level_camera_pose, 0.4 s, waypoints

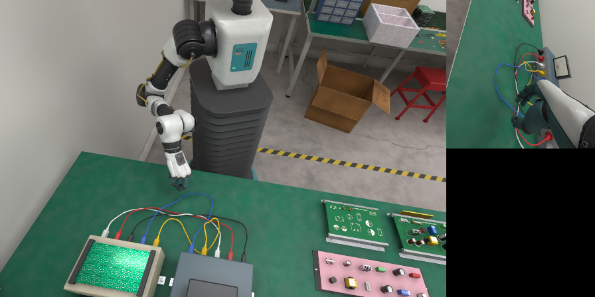R -118 773 440, -33 93 -17, 70 12 -70, 28, tips 15 25 124, 24 69 125, 6 68 125, -10 40 66, -22 39 59. Base. Camera 870, 6 78 62, 100 -8 0
R471693360467593483570512430028t500500500i500500500m500500500r500500500l500500500 B500500500

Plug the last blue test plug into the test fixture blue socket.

done
